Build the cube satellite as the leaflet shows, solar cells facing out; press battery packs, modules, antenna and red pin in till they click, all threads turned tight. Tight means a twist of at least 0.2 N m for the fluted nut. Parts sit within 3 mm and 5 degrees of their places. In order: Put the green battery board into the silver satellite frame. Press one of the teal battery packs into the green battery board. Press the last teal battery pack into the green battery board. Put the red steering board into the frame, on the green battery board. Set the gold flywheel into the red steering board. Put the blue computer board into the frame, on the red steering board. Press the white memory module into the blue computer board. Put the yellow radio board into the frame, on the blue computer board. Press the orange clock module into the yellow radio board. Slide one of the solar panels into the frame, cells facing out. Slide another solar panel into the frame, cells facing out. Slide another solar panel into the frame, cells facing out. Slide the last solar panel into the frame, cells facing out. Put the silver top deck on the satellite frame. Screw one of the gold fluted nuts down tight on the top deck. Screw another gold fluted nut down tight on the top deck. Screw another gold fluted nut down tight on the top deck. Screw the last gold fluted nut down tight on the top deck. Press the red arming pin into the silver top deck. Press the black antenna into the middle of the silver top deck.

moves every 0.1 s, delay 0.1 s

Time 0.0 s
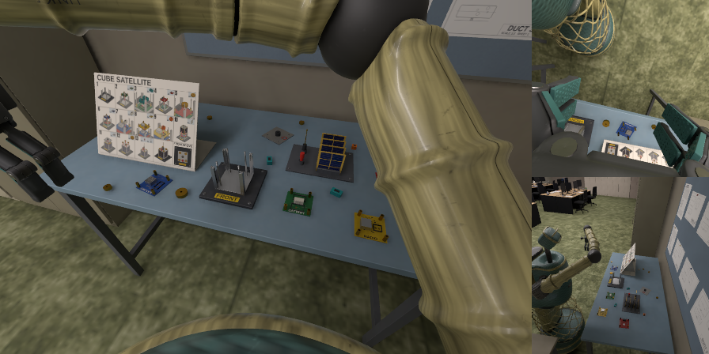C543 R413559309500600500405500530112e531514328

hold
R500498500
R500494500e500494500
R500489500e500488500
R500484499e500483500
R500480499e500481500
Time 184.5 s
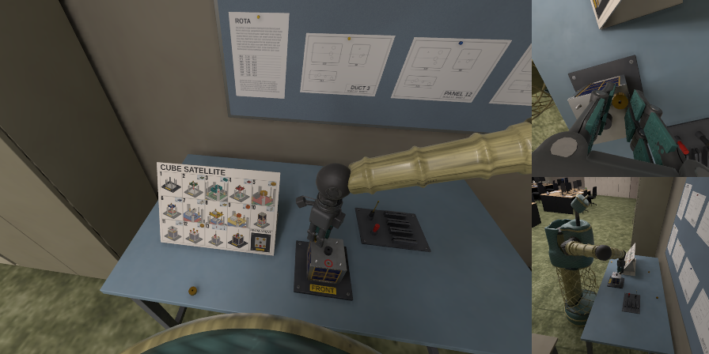C543 R542653345500600500556500583026e641538307

R500500500500450500500
R499500500500449500500
R499500499500449500500e503506500
R499500500500449500500
R500500500500449500500
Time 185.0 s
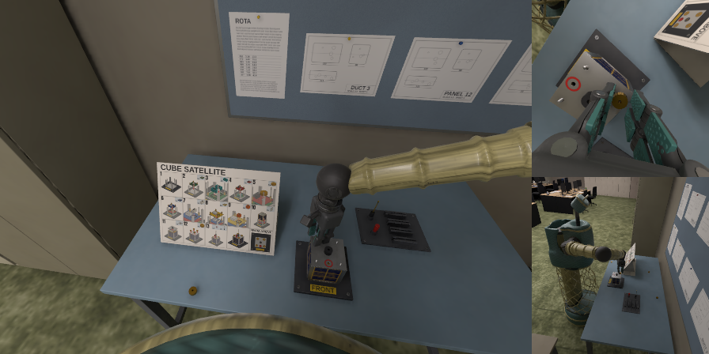C543 R543653345500600500462500593027e642541307

R500500500500450500500e501505500
R500499500500449500500
R500500500500449500500
R500501500500449500500
R499503500500450500500e501506501
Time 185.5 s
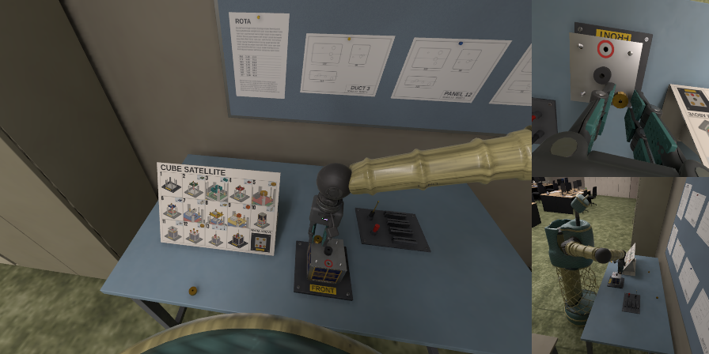C543 R543653345500600500404500529026e643543306

R499504500500457500500
R500504500500467500485
R500502500500492500500
R500500500500519500500e500500500
R499500500500538499500
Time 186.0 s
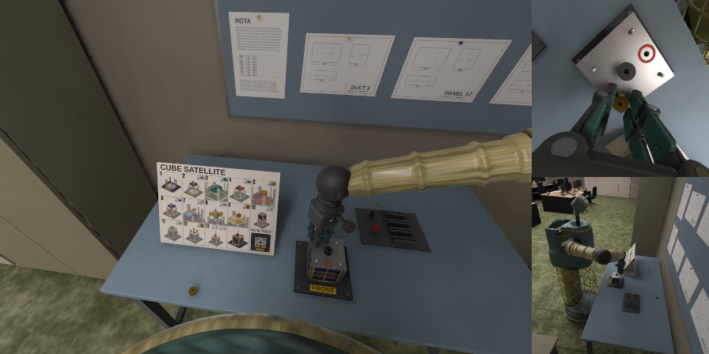C543 R542655345500600499409500458021e643545307

R499500500500547499500e499499501
R499500500500550500500
R500500500500551500500
R499500500500551500500e500498500
R499500500500552500500
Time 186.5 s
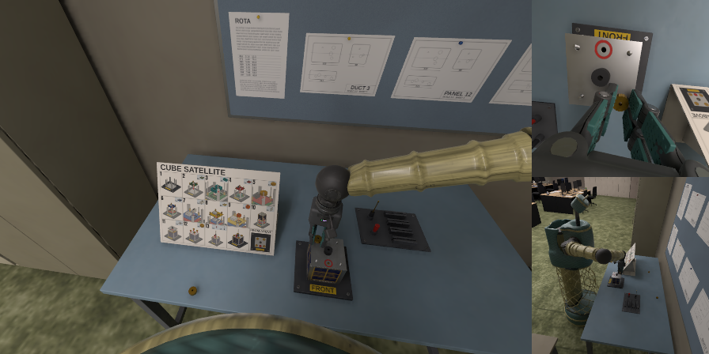C543 R542655345500600499409500541020e643544307

R499500500500551500500
R499500500500550500500e499497500
R499500500500550500500
R499500500500551500500e500499500
R499500500500551500500
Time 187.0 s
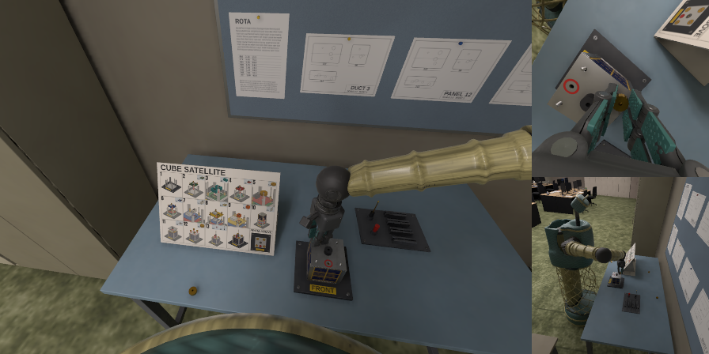C543 R542655345500600500484500599020e642542307

R499500500500551500500
R499499500500551500500e499498500
R499499500500551500500
R499499500500551500500
R499499500500551500500e498497500
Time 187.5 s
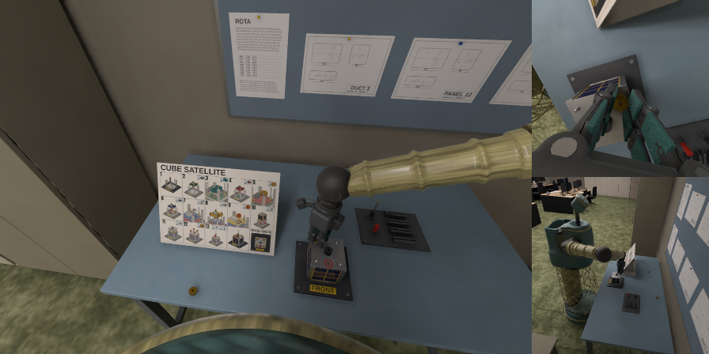C543 R542655345500600500573500569020e641541307

R499499500500551500500
R499499500500551500500
R499499500500551500500e498497501
R499499500500551500500
R499499500500550500500
